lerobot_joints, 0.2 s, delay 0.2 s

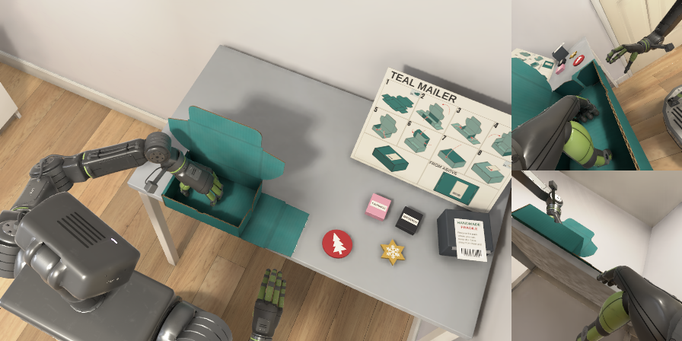R joints -34 7 9 87 -13 58 22, 315 -247 711, 93 20 -32, 31 7 95, 96, tips 15 -12 123, 21 104 125, 3 106 125, -12 107 122, -28 103 103. L joints 49 30 -57 101 73 -71 -26, 432 26 819, -1 0 -100, -13 99 0, 65, tips 15 -7 124, 21 -86 125, 3 -87 125, -13 -88 121, -28 -89 109. Torso joints 374. Base. Camera -74 -373 2136, 44 20 -88, 43 -90 1
{"right_j1.pos": -33.6, "right_j2.pos": 6.9, "right_j3.pos": 8.6, "right_j4.pos": 86.9, "right_j5.pos": -13.3, "right_j6.pos": 58.2, "right_j7.pos": 22.2, "right_grip.pos": 100, "right_thumb_x.pos": 15.5, "right_thumb_y.pos": -12.5, "right_thumb_z.pos": 122.9, "right_index_x.pos": 20.7, "right_index_y.pos": 103.7, "right_index_z.pos": 124.9, "right_middle_x.pos": 3.5, "right_middle_y.pos": 106.5, "right_middle_z.pos": 125.4, "right_ring_x.pos": -12.1, "right_ring_y.pos": 106.8, "right_ring_z.pos": 121.7, "right_little_x.pos": -27.9, "right_little_y.pos": 102.8, "right_little_z.pos": 103.1, "left_j1.pos": 48.9, "left_j2.pos": 29.6, "left_j3.pos": -56.8, "left_j4.pos": 100.9, "left_j5.pos": 73.0, "left_j6.pos": -71.0, "left_j7.pos": -26.5, "left_grip.pos": 68, "left_thumb_x.pos": 14.8, "left_thumb_y.pos": -6.6, "left_thumb_z.pos": 124.0, "left_index_x.pos": 21.3, "left_index_y.pos": -86.5, "left_index_z.pos": 125.0, "left_middle_x.pos": 3.3, "left_middle_y.pos": -87.4, "left_middle_z.pos": 125.3, "left_ring_x.pos": -12.8, "left_ring_y.pos": -88.0, "left_ring_z.pos": 121.3, "left_little_x.pos": -27.5, "left_little_y.pos": -89.3, "left_little_z.pos": 109.0, "t1.pos": 373.7, "forward.pos": 0.0, "left.pos": 0.0, "turn_left.pos": 0.0}

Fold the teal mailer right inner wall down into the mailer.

{"right_j1.pos": -33.6, "right_j2.pos": 6.9, "right_j3.pos": 8.6, "right_j4.pos": 86.8, "right_j5.pos": -13.3, "right_j6.pos": 58.2, "right_j7.pos": 22.2, "right_grip.pos": 100, "right_thumb_x.pos": 15.4, "right_thumb_y.pos": -12.6, "right_thumb_z.pos": 123.3, "right_index_x.pos": 20.7, "right_index_y.pos": 105.6, "right_index_z.pos": 124.8, "right_middle_x.pos": 3.6, "right_middle_y.pos": 106.3, "right_middle_z.pos": 125.4, "right_ring_x.pos": -12.2, "right_ring_y.pos": 106.9, "right_ring_z.pos": 121.7, "right_little_x.pos": -28.1, "right_little_y.pos": 104.7, "right_little_z.pos": 102.6, "left_j1.pos": 49.3, "left_j2.pos": 24.3, "left_j3.pos": -59.7, "left_j4.pos": 103.1, "left_j5.pos": 69.5, "left_j6.pos": -72.0, "left_j7.pos": -22.1, "left_grip.pos": 68, "left_thumb_x.pos": 15.1, "left_thumb_y.pos": -6.9, "left_thumb_z.pos": 124.1, "left_index_x.pos": 21.4, "left_index_y.pos": -87.5, "left_index_z.pos": 125.0, "left_middle_x.pos": 3.6, "left_middle_y.pos": -87.0, "left_middle_z.pos": 125.5, "left_ring_x.pos": -12.8, "left_ring_y.pos": -88.1, "left_ring_z.pos": 121.3, "left_little_x.pos": -27.5, "left_little_y.pos": -89.2, "left_little_z.pos": 108.9, "t1.pos": 373.9, "forward.pos": 0.1, "left.pos": 0.0, "turn_left.pos": 0.0}
